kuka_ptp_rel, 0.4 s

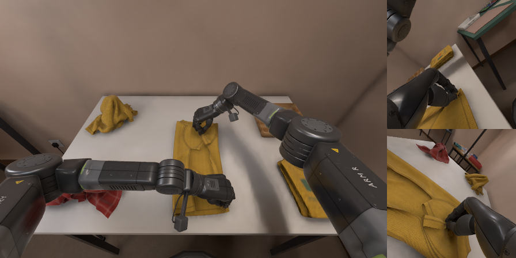R joints 80 10 -87 33 124 -67 -80, 609 -33 811, -1 9 -100, -3 100 9, 0, tips 14 42 124, 22 50 126, 3 50 126, -12 47 121, -28 49 109. L joints 66 28 -93 117 56 -35 5, 305 -95 805, 2 -26 -96, -5 96 -26, 0, tips 15 -41 125, 22 -51 126, 6 -51 125, -13 -47 122, -28 -49 109. Torso joints 256. Base. Head 0 42. Camera 113 0 1346, 69 0 -72, 0 -100 0

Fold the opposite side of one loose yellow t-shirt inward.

R: PTP_REL {A1 0.73, A2 -1.29, A3 0.04, A4 -0.11, A5 -0.36, A6 0.14, A7 1.50}
L: PTP_REL {A1 1.32, A2 1.43, A3 -0.92, A4 1.16, A5 0.64, A6 0.81, A7 0.25}
